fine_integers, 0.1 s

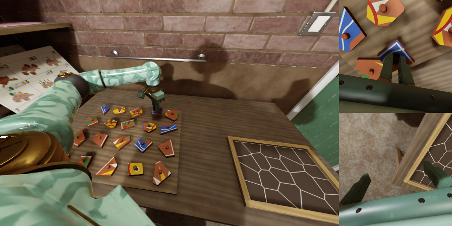R 402 -364 1000, 1 1 -100, 42 91 1, 110. L 520 406 879, 1 0 -100, 21 98 0, 12. Base. Head 37 42. Camera 173 51 1286, 59 45 -67, 60 -80 0
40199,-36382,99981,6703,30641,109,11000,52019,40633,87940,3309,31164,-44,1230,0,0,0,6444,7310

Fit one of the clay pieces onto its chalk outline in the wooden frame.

40203,-36409,99965,6703,30641,117,11000,51370,35733,89088,3582,31139,-46,0,5,4,4,6442,7311
